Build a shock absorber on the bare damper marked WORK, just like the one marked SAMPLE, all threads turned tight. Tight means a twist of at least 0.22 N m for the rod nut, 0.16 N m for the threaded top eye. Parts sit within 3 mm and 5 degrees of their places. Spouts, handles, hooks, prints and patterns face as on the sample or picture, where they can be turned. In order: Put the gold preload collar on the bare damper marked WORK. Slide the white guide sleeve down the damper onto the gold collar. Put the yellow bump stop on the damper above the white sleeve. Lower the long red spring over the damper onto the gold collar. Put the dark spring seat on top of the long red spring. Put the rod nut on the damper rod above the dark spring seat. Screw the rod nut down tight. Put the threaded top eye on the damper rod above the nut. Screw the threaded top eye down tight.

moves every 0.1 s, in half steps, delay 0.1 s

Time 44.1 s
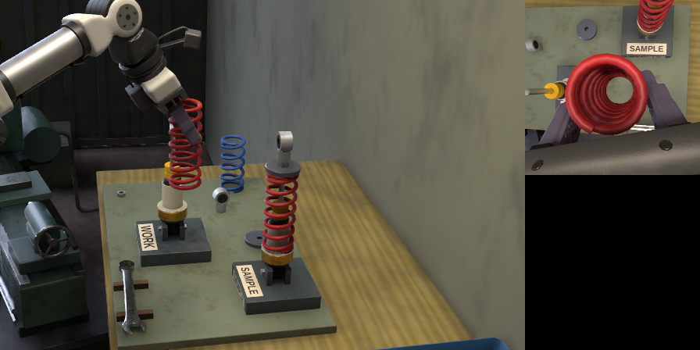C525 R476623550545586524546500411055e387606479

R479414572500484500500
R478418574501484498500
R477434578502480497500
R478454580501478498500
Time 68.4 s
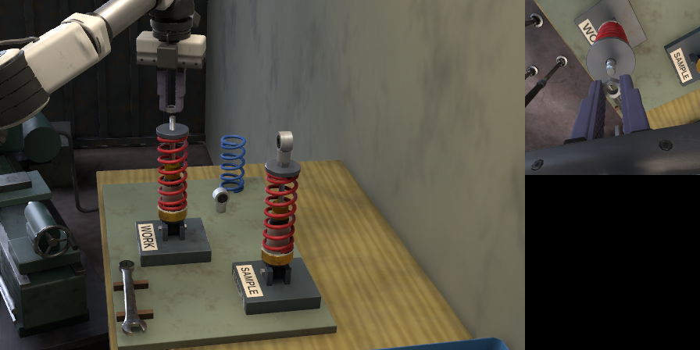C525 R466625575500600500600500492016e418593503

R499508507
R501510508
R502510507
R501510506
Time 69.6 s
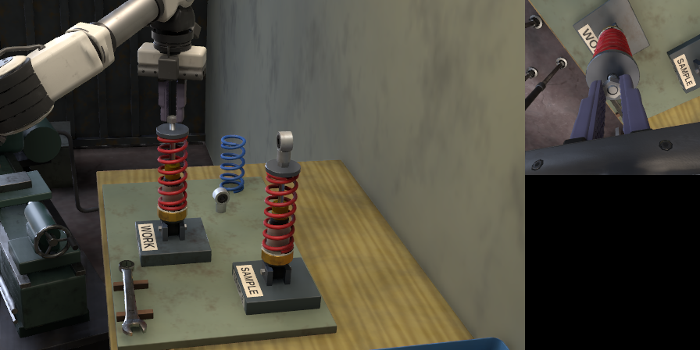C525 R467631578500600500600500492016e420596503

R500510500
R500508500
R500508500
R500508500
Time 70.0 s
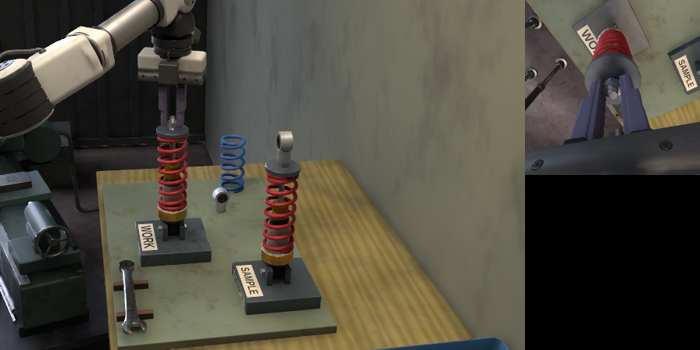C525 R467633578500600500600500492016e420597502

hold
hold
R500506500500544500500
R500504500500590500500
R500504500500616500500
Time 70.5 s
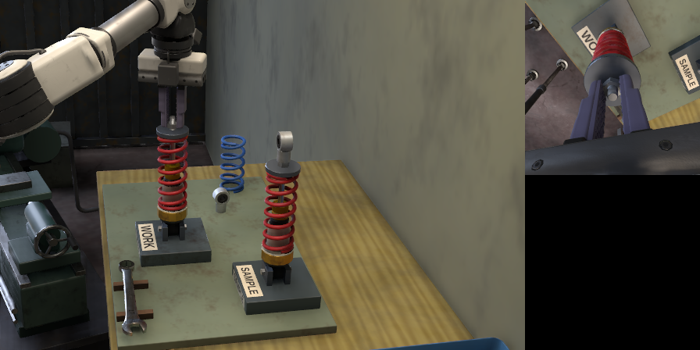C525 R467633578500600500598500482016e419596502

R498504499500618500500
R498504499500618500500e488474503
R498504499500618500500e494490501
R498504499500618500500e504506501
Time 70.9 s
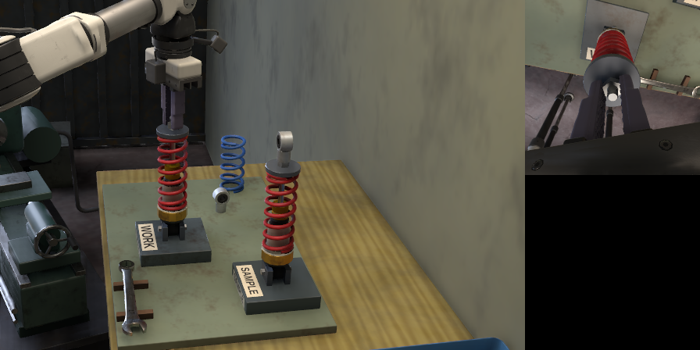C525 R467633578500600500554500416016e416588503

R498502499500620500500e500498500
R500502500500620500500e503504500
R498502499500618500500e496492502
R500502500500616500500e500502500
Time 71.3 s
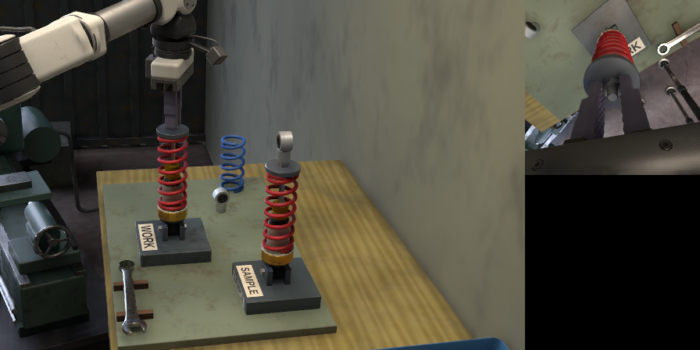C525 R467634577500600500474500403016e416588503

R499502502498618499500e500500500
R500500500500618500500e502508497
R499500502500618500500
R499500502500618500500e489476504
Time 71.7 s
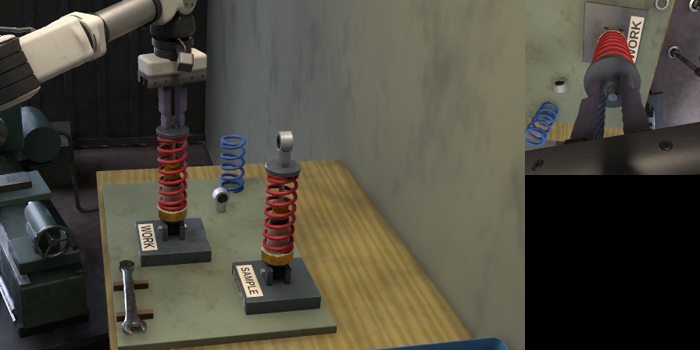C525 R467634577500600500417500445016e416589503

R499500502500610500512e496492502
R500500500500570500500
R500500500500528500500
hold
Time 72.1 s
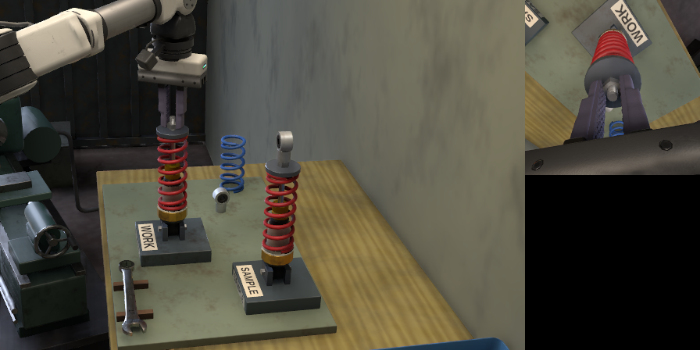C525 R467634577500600500403500523020e415586503

R500500500500492500500
R500500500500454500500
R500500500500414500500e519538495
R500500500500392500500
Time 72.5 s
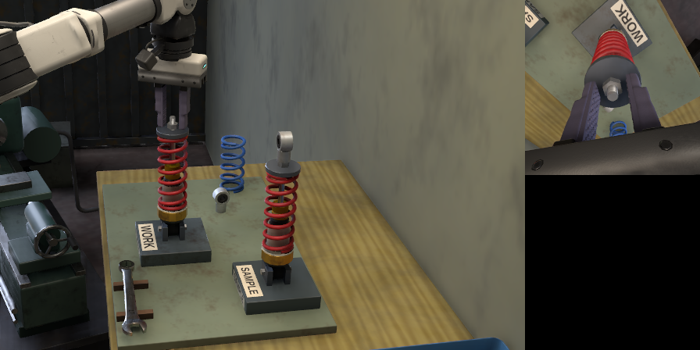C525 R467634577500600500401500513028e415587503

R500500500500388500500
R500500500500386500500
R499500502500386500500e510520500
R500500500500386500500e506510502
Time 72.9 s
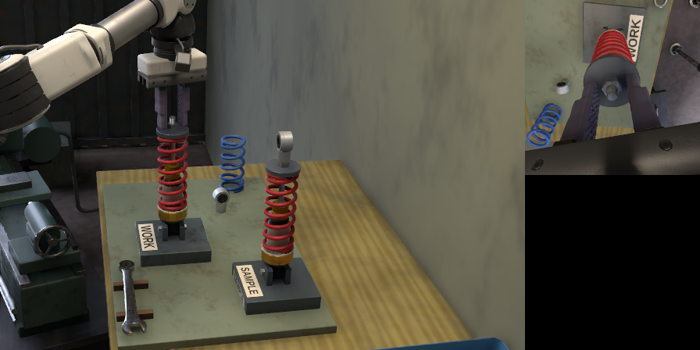C525 R467633577500600500420500440028e419596502

R500500500500386500500e502500501
R500500500500386500500e502502501
R500500500499386502500e499494502
R500500500499386502500e500496503
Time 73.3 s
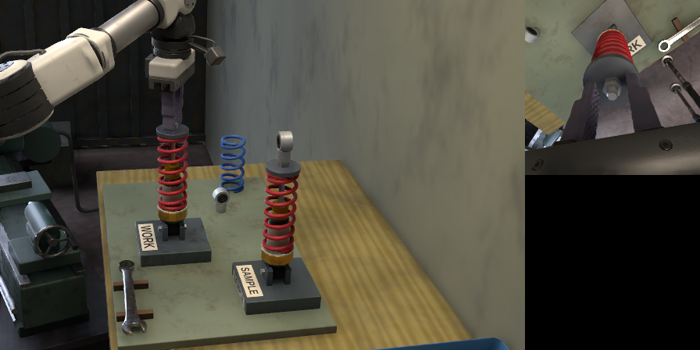C525 R467633577500600500488500401028e420597502

R500500500500386500500e503506500
R500500500500386500500e498500499
R500500500500386500500e500500500
R500500500500386500500e497494500
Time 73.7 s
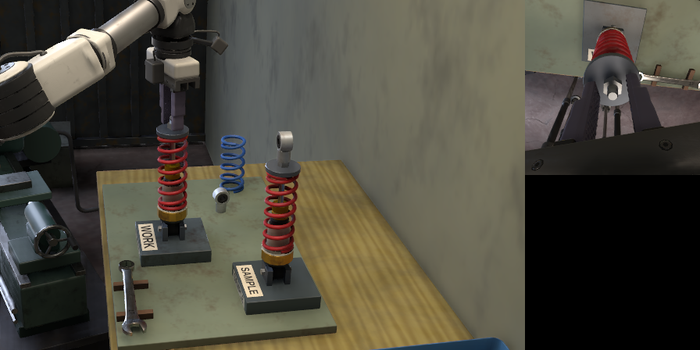C525 R467634577500600500564500423028e420597502

R500500500502386501500
R500500500499386502500e500498500
R500500500499386502500e502500501
R500500500500386500500e494486501
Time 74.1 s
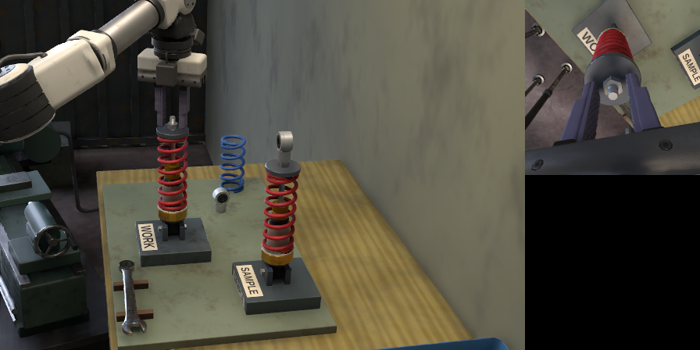C525 R467634577500600500600500493028e420598502

R500500500502386501500
R500500500500386500500e500500500
R500500500500386500500e500500500
R500500500499386502500e502500501
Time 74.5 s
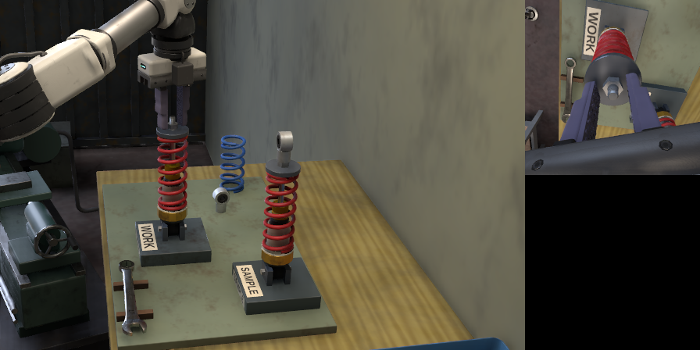C525 R467634578500600500574500567028e420597502

R500500500499386502500e502500501
R500500500500386500500e500500500
R500500500500394500500e494488501
R500500500500432500500
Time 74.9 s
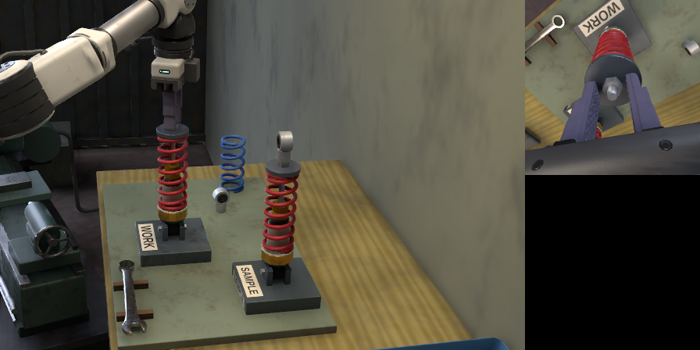C525 R467634577500600500513500599028e420597502

R500500500500472500500
hold
R500500500500500500481
hold
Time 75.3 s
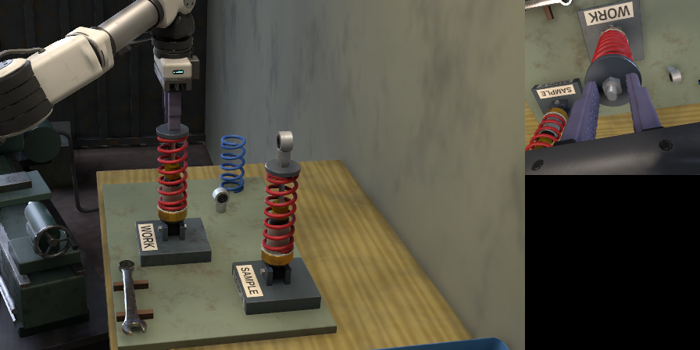C525 R467633577501600500473500596028e420596502

hold
hold
hold
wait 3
R500500500500546500500
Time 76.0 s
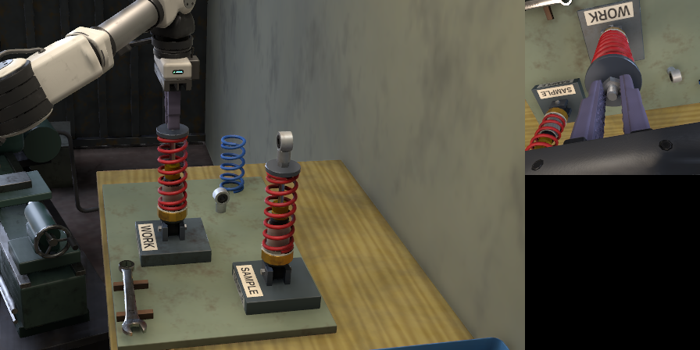C525 R467633577501600500473500596016e420596502

R500500500500590500500
R500500500500612500500e479454504
R500500500500612500500
R500500500500614500500e492484501
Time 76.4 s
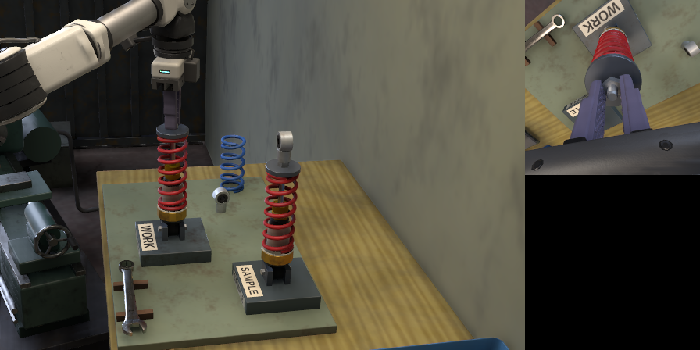C525 R467633577500600500522500598016e417591503

R500500500500614500500e499496502
R500500500500614500500e501504498
R500500500498614499500e497496500
R500500500498614499500e501504498
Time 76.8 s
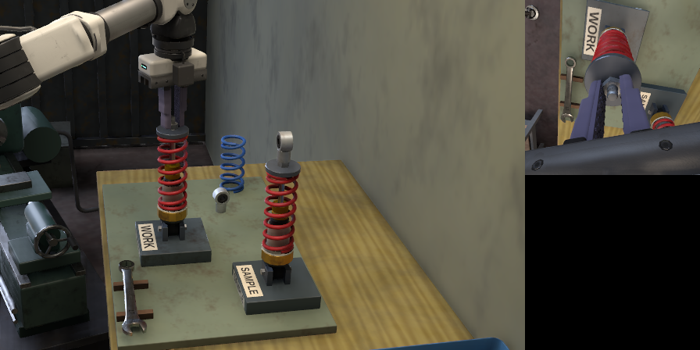C525 R467634578500600500586500552016e416588503

R500500500500614497500e502508497
R500500500501614498500e501504498
R500500500500614500500e500500500
R500500500500614500500e497496500
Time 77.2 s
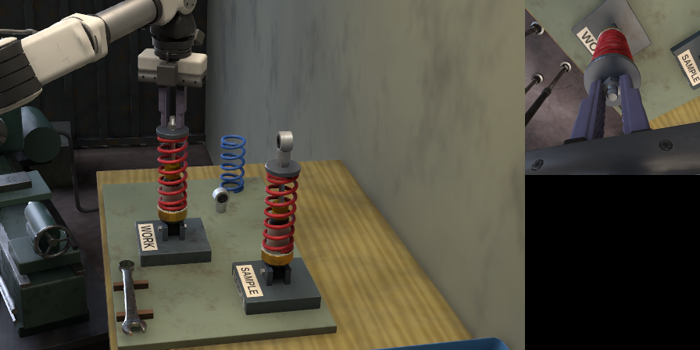C525 R467634578500600500597500474016e416589503

R500500500498614499500e500500500
R498500499498614499500e498498499
R500500500500614500500e500500500
R500500500500614500500e497496500
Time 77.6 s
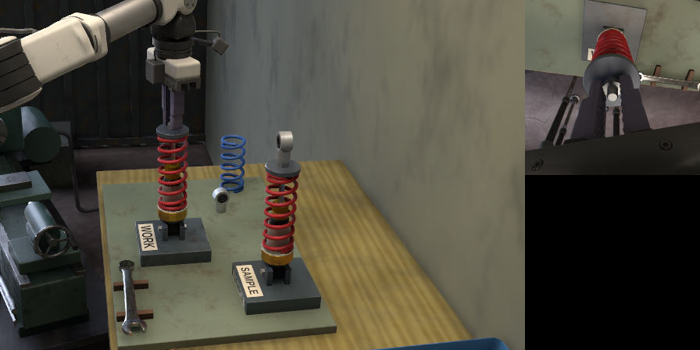C525 R467634578500600500548500412016e416589503

R500500500498614499500e500500500
R500500500498614499500e498498499
R500500500498614499500e500500500
R500500500498614499500e497496500
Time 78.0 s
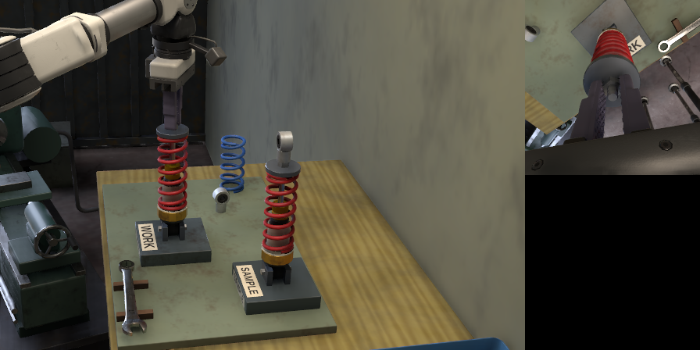C525 R467634577500600500470500405016e416589503

R500500500498614499500e503506500
R500500500500614500500e498496499
R499500502500614500500e498496499
R499500502500614500500e496492499
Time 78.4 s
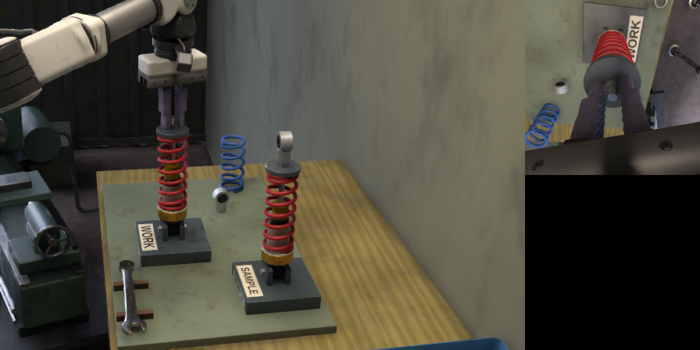C525 R467634577500600500410500455016e416589503

R500500500500606500512
R500500500498568499500
R500500500500528500500
hold
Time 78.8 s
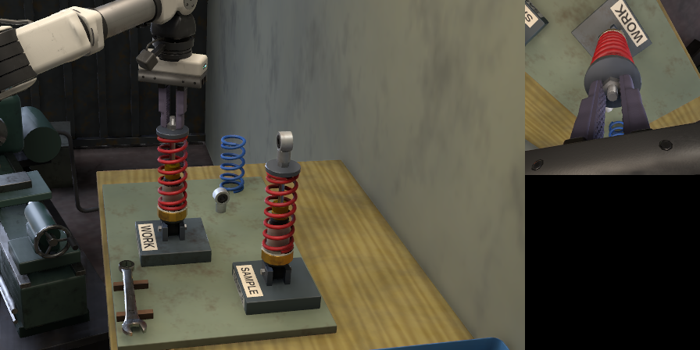C525 R467634577500600500403500522016e415585504

R500500500500494500500
R500500500500454500500e511524496
R500500500500414500500
R500500500500392500500
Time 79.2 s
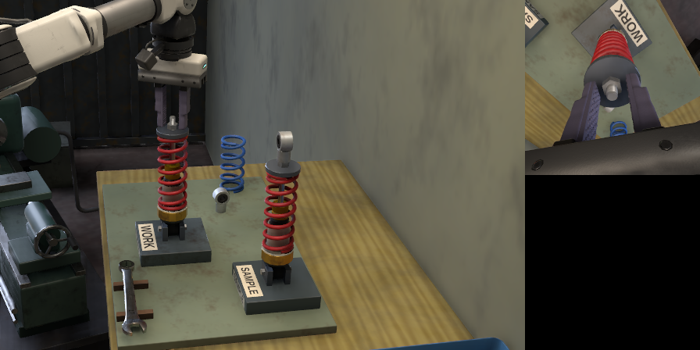C525 R467634578500600500401500513028e415586503

R500500500500386500500
R499500502500386500500e522548497
R500500500500386500500e517538498
R501502498500386500500e506510502
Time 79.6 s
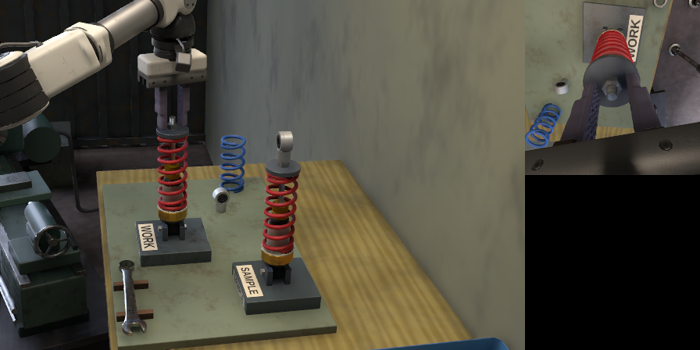C525 R467634578500600500420500439028e419595502

R500500500500386500500e500500500
R500500500500386500500e497492500
R500500500500386500500
R500500500499386502500e499496502
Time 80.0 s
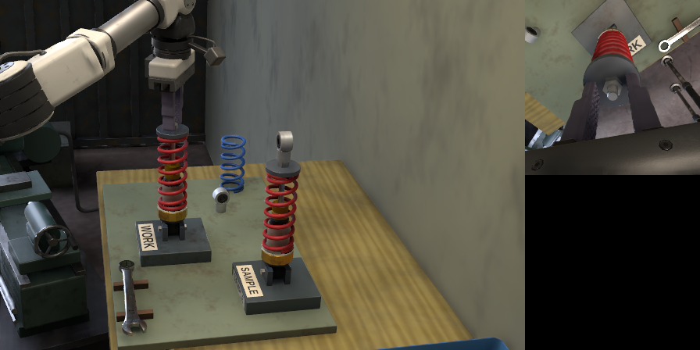C525 R467634578500600500489500401028e420597502

R499500502499386502500
R500498500500386500500e496492499
R500500500502386501500e498498499
R501500498500386500500e496492499
